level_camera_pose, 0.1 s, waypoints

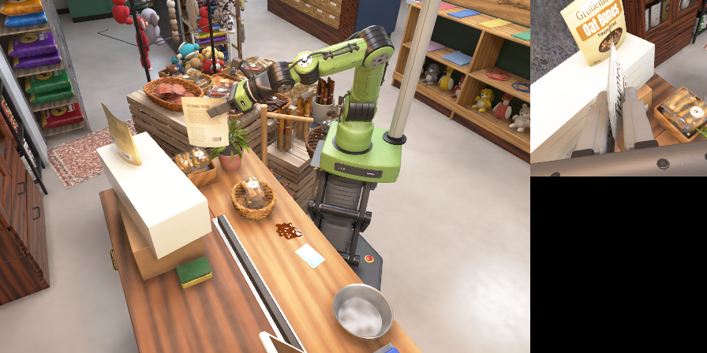R -154 537 935, -88 47 5, 5 0 100, 15. Camera 1815, 0 65 76, 100 0 0
R462634484412547505505500600015

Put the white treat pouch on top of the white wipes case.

R448635466412546487485500599011
